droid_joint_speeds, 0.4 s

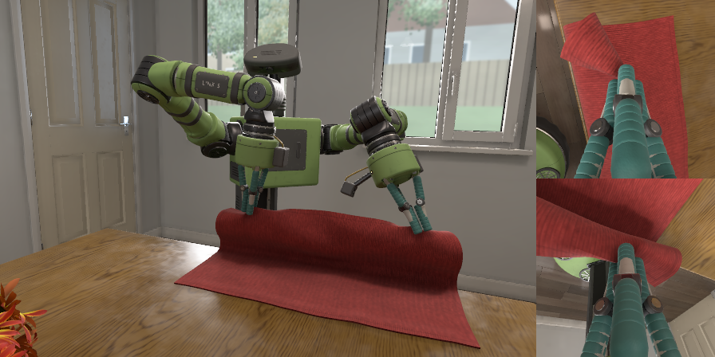R joints -50 138 54 99 118 -87 28, 458 -242 873, -9 -8 -99, 28 -96 5, 6. L joints 99 1 -93 56 -111 78 -54, 676 -6 872, 55 8 -83, 78 -39 48, 7. Torso joints 536. Camera 1087 -477 1042, -90 40 -16, 40 92 2

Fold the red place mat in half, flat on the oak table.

[-0.35, -0.15, -0.07, -0.24, -0.24, 0.36, -0.33, 0.93, -0.36, -0.22, -0.05, -0.45, -0.30, -0.68, 0.41, 0.93, 0.000]
